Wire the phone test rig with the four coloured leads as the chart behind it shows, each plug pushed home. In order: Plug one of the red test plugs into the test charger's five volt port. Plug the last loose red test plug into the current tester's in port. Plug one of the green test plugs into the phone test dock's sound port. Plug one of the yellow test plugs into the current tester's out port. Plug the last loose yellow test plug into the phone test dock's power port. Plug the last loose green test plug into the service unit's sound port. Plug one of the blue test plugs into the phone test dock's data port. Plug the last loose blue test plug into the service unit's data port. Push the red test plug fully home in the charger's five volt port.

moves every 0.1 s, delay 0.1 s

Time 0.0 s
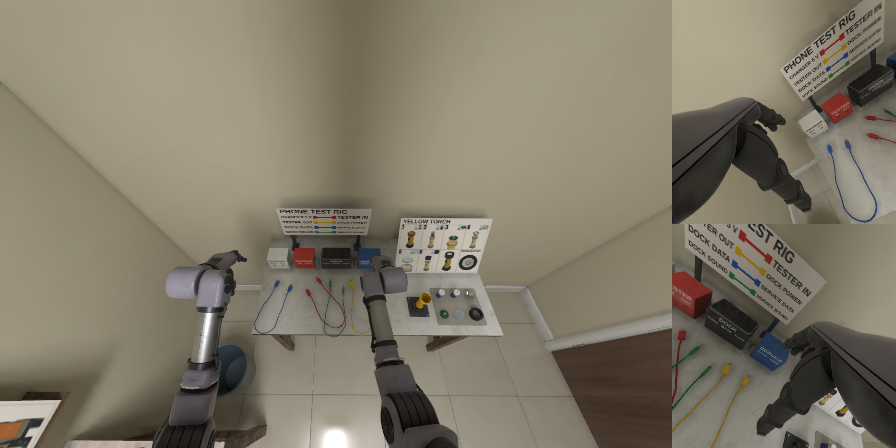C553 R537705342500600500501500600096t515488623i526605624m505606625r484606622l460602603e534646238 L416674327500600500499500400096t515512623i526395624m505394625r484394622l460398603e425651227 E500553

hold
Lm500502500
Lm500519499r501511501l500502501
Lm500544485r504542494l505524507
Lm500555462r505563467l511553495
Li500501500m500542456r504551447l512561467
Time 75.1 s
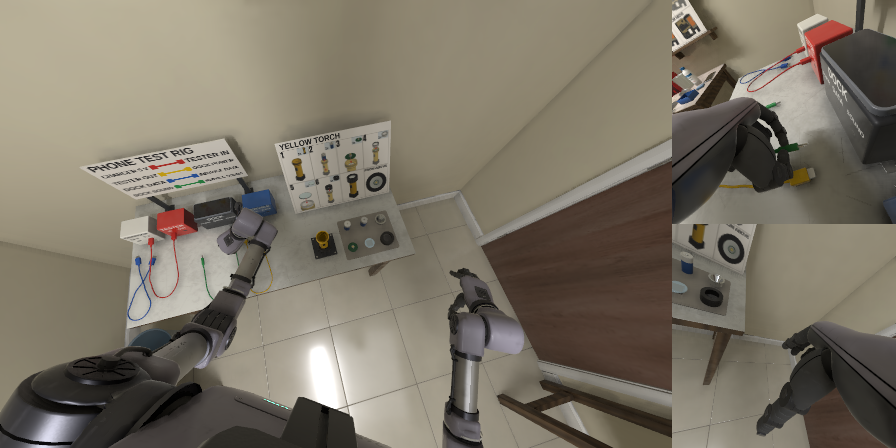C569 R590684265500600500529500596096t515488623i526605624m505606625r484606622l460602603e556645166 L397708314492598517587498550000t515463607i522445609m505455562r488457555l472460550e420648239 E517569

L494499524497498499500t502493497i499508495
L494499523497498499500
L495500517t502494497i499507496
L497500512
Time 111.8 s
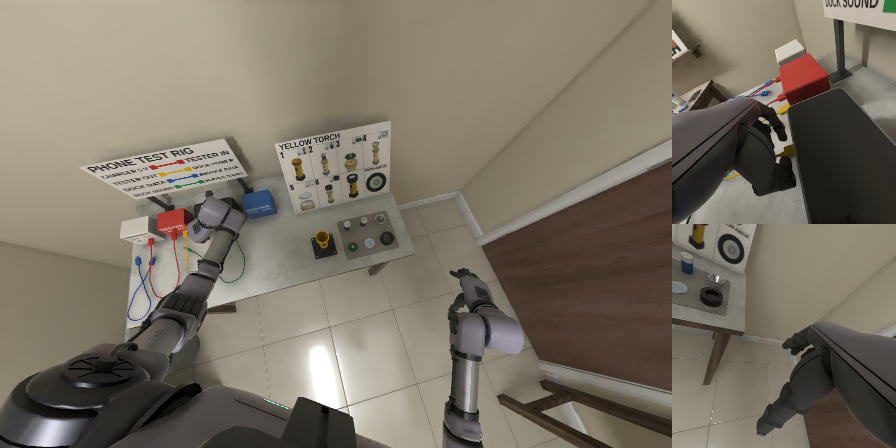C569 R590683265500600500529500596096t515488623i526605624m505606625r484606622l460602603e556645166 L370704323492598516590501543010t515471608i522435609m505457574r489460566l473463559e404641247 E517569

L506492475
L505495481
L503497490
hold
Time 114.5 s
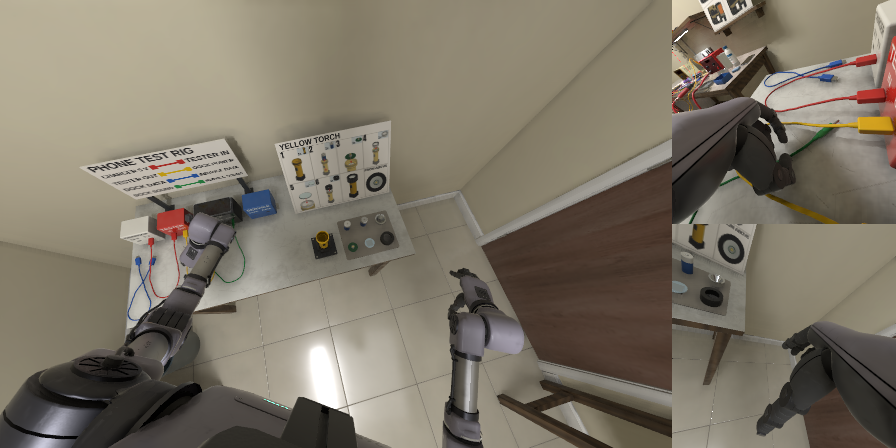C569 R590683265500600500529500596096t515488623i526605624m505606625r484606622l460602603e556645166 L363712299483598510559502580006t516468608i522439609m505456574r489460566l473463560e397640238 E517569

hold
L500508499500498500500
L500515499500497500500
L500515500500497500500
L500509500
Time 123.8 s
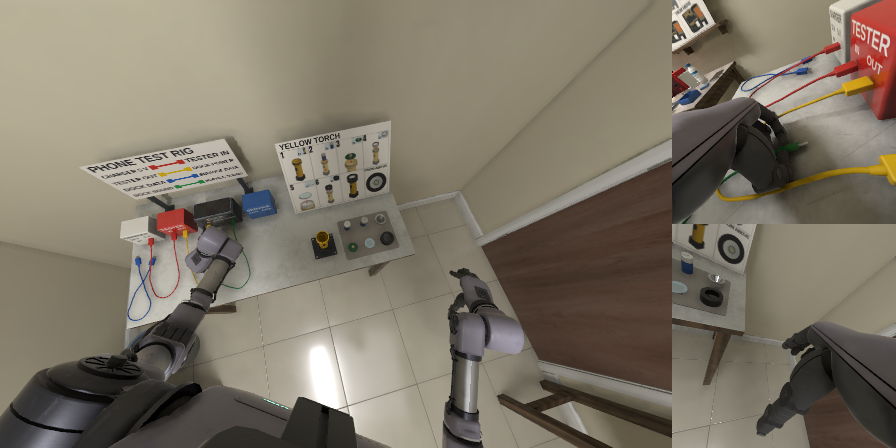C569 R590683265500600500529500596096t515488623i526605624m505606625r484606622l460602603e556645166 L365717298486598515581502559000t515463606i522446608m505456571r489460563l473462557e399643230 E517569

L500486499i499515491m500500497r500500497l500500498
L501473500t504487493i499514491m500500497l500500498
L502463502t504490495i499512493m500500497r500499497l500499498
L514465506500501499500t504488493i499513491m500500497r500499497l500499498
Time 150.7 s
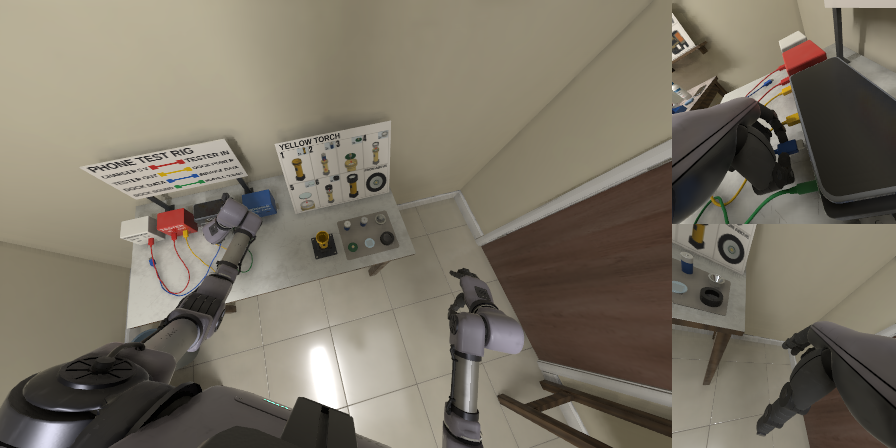C569 R590683265500600500529500596096t515488623i526605624m505606625r484606622l460602603e556645166 L382708323489598516590502544004t515467608i522441610m505455563r488456556l472460551e413644247 E517569

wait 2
L499500503
L498500506
L498499507
L499500506
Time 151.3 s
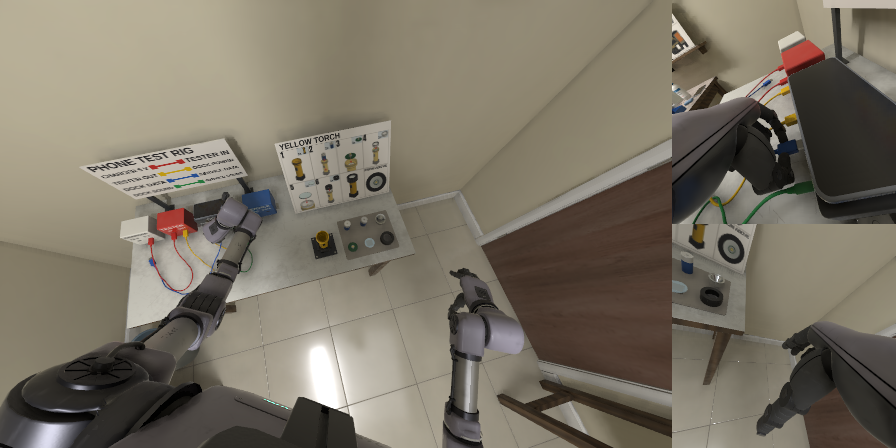C569 R590683265500600500529500596096t515488623i526605624m505606625r484606622l460602603e556645166 L381708324490598516590502544004t515467608i522441610m505455563r488456556l472460551e414644248 E517569

L499500504
L499500504
L499500504
Lt503488495i499512493
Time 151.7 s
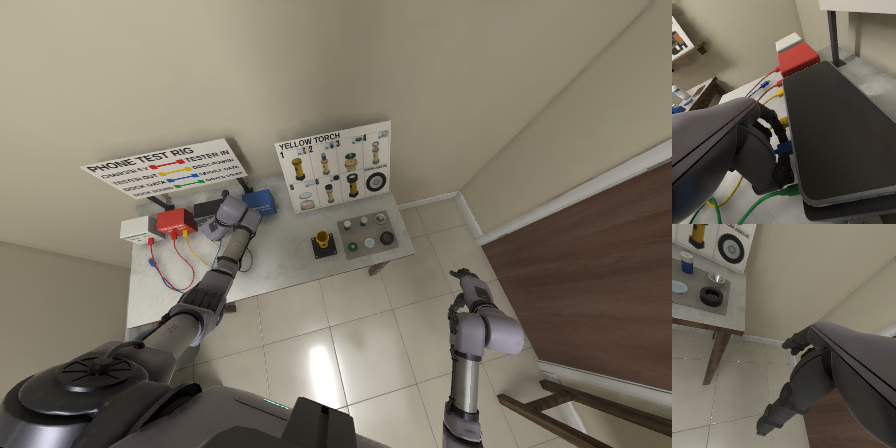C569 R590683265500600500529500596096t515488623i526605624m505606625r484606622l460602603e556645166 L381708326490598516590502544004t515467608i522441610m505455563r488456556l472460551e414643250 E517569

L500499502t504486494i499514491
Lt505484492i499516489
Lt505480490i499519487
L500499505t505478488i498521485
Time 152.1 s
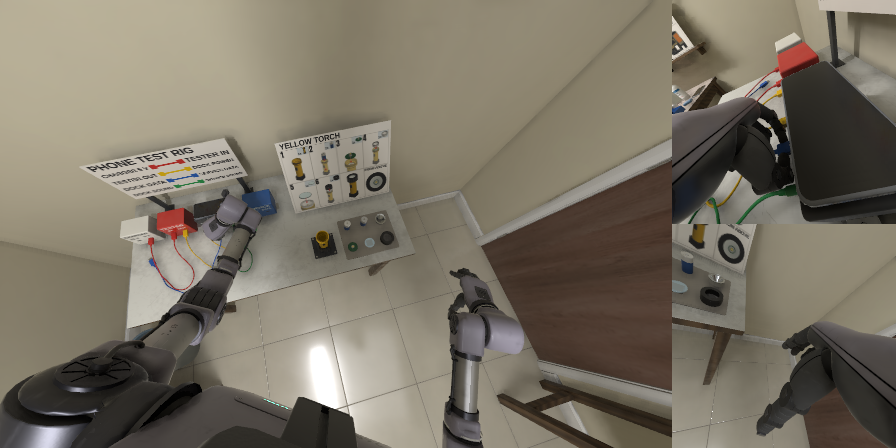C568 R597687267500600500530500595096t515488623i526605624m505606625r484606622l460602603e563648168 L389712329490598516590502544004t514467608i522441610m505455563r488456556l472460551e422647254 E517569

L500498507500499500500
L500497510500498500500
L500497512
L501497513501498500500
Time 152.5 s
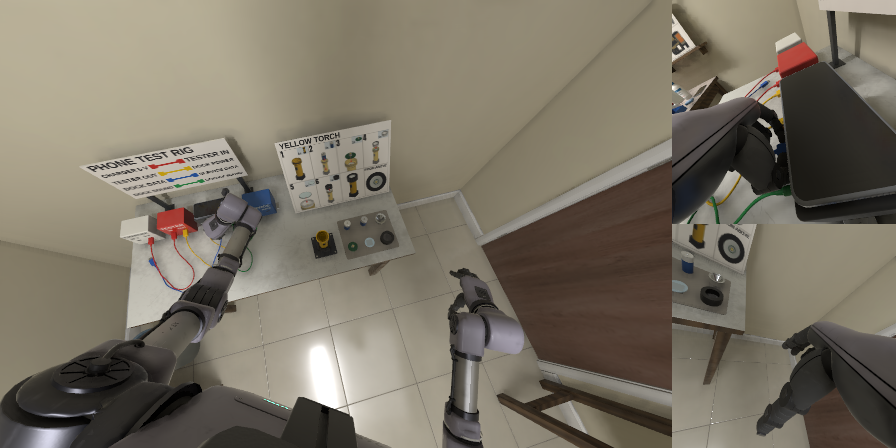C569 R596688271500600500528500596096t515488623i526605624m505606625r484606622l460602603e564649171 L386712330489598515588503547003t513466608i522441610m505455563r488456556l472460551e421646257 E517569

L501496513501498500500
L502497512
L502497511
L500497511
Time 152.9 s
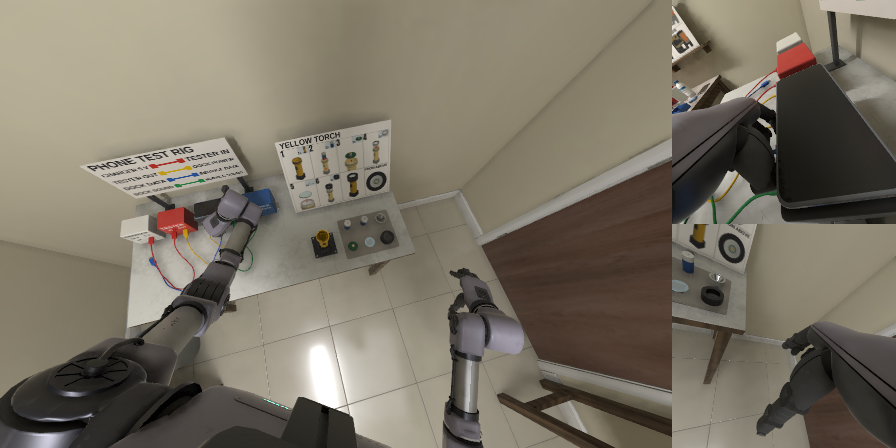C569 R595688270500600500528500596096t515488623i526605624m505606625r484606622l460602603e564649172 L386712332488598514587503549002t512465607i522440610m505455563r488456556l472460551e422646260 E517569

L499497511501502500500t509481489i499523483
hold
hold
hold
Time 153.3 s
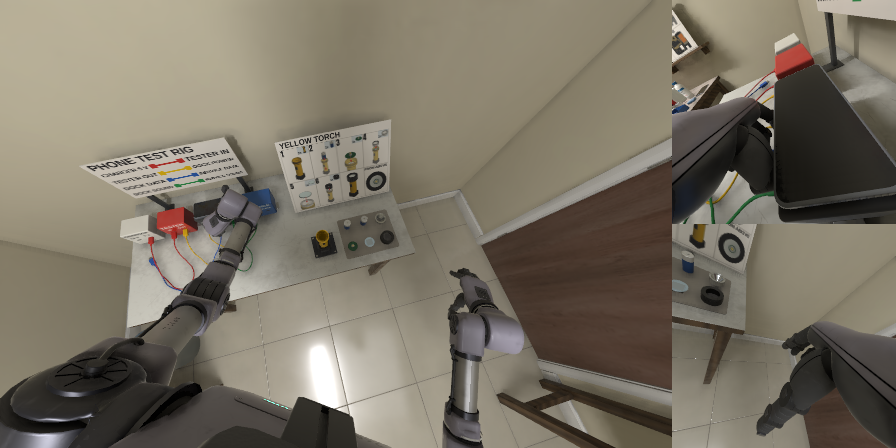C569 R595688270500600500528500596096t515488623i526605624m505606625r484606622l460602603e564649172 L385712332489598514588503548002t511465607i522440610m505455563r488456556l472460551e422645260 E517569

L500497506
L501497503501501500500
L501498500501502500500
L500500498501503500500
Lt509480488
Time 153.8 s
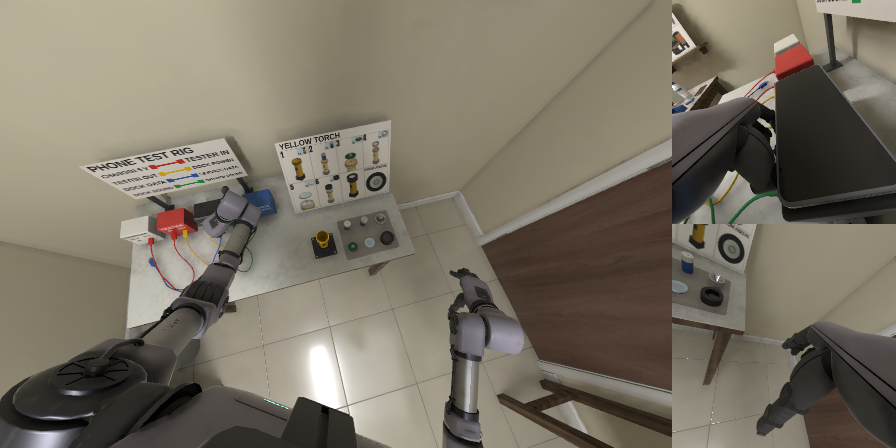C569 R590683265500600500529500596096t515488623i526605624m505606625r484606622l460602603e556645166 L380708329489598516589503546003t512465608i522440610m505455563r488456556l472460551e415642254 E517569

hold
Lt508483490i499519486m500499499
Lt507488494i499515490r500500499l500499499
Lt506490495i499512492
Lt501496499i499504498m500501500r500501500l500501500
L500500501t499500500i500500501m500501501r500500501l500501501
Li500499500
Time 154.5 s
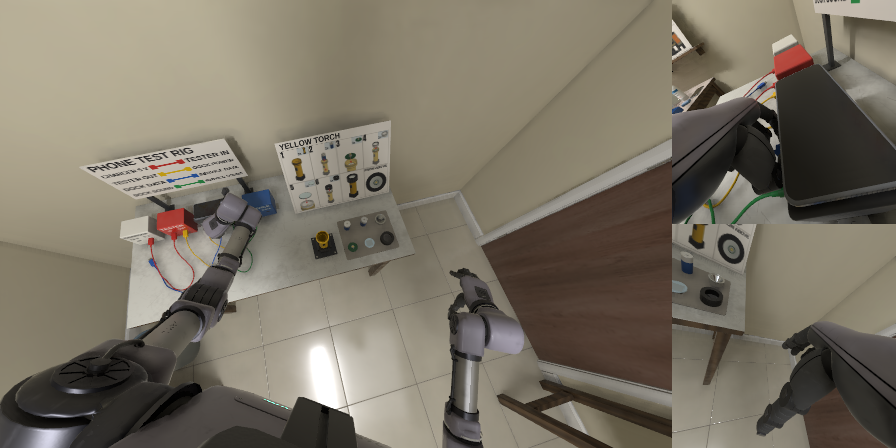C569 R590683265500600500529500596096t515488623i526605624m505606625r484606622l460602603e556645166 L380708328489598516590502544004t514467608i522441610m505455562r488457555l472459550e415643253 E517569

Lt500501500i500499500
Lt500501500i500499500
Lt500504500i500497500
Lt500506500i500495499
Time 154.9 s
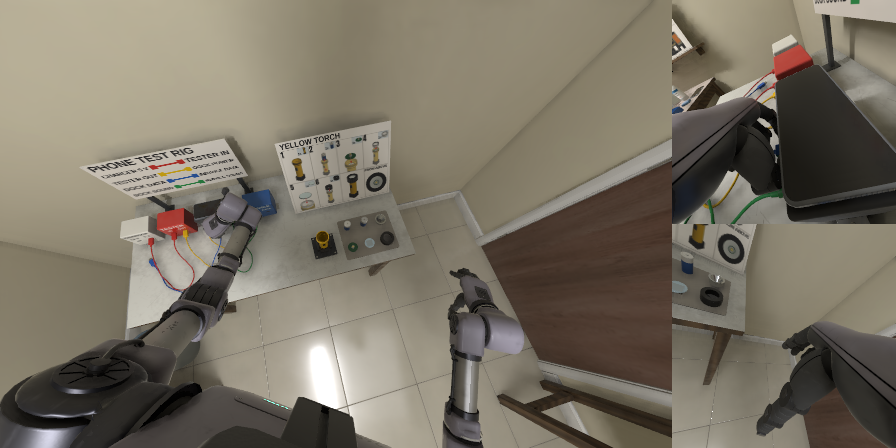C569 R590684265500600500529500596096t515488623i526605624m505606625r484606622l460602603e556645166 L380708329489598516590502544005t513467608i522439611m505455563r488457556l472460551e415643253 E517569

L500499500
L502492497t500506500
L503486491t500506501
L505485481t501502500m500501502r500501502l500501501
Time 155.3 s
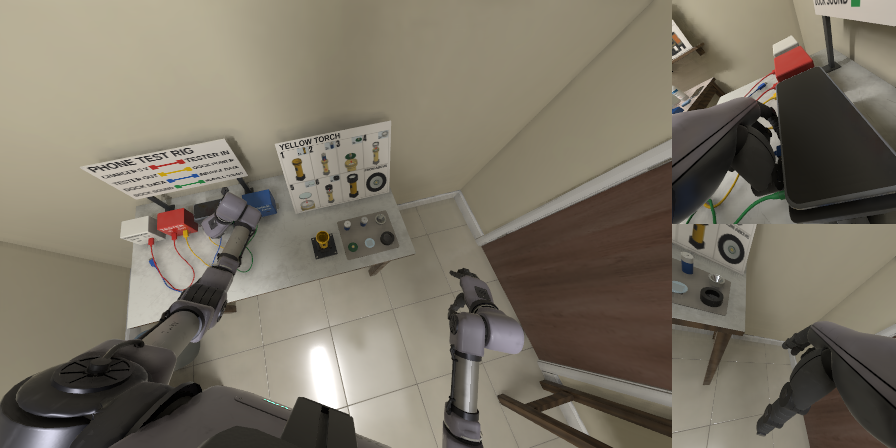C569 R596684263500600500529500596096t515488623i526605624m505606625r484606622l460602603e563645164 L386707325490598516590502545012t513472608i523434610m505455563r488457556l472460551e420643249 E517569

L506489473t502498500i500501500m500501506r500502505l500501504
L506492474m500502507r500503507l500501504
L505495481m500501507r500502507l500501505
L502497490i500501500m500500505l500501504
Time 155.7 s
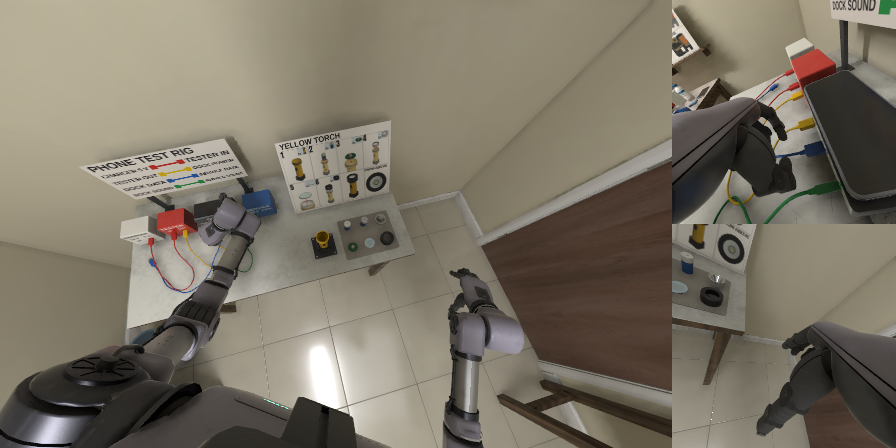C569 R590683265500600500529500596096t515488623i526605624m505606625r484606622l460602603e556645166 L383701318489598517590502544011t515472608i523435610m505457569r489459562l473461555e410645239 E517569

Lm500499504r500500503l500501504
hold
hold
hold
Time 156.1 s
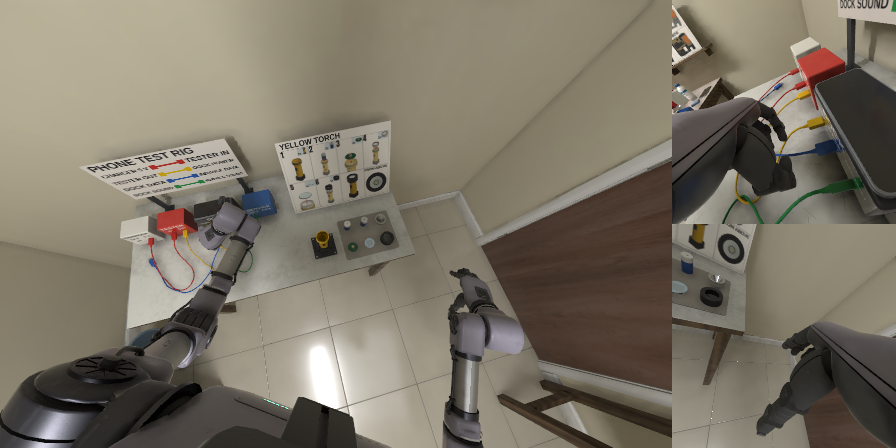C569 R590683265500600500529500596096t515488623i526605624m505606625r484606622l460602603e556645166 L384701316489598516590502544011t515472608i522435610m505457574r489460566l473462559e410645238 E517569

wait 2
L487500495500498500500
L472500490500495500500
L458499485500493500500
L451498483500492500500
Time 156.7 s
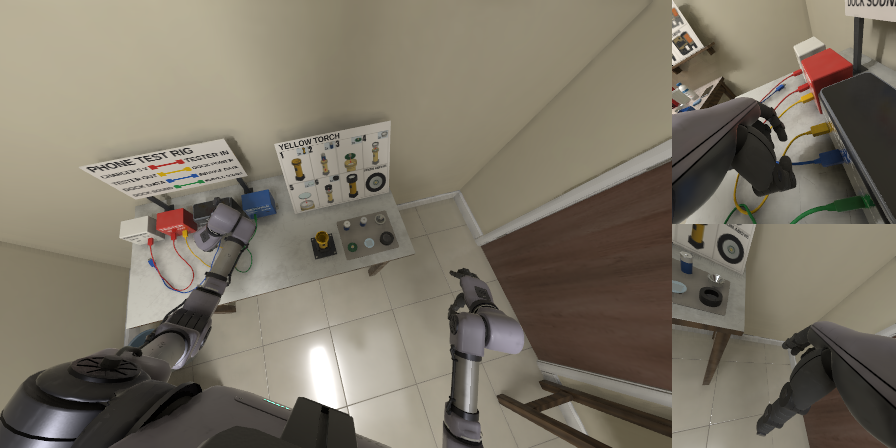C569 R590683265500600500529500596096t515488623i526605624m505606625r484606622l460602603e556645166 L378701314489598516588502547011t515472608i522435610m505457574r489460566l473462559e405644237 E517569

L447498481500491499500
L447499481500491499500
L447499481500491500500
L447499481500491500500
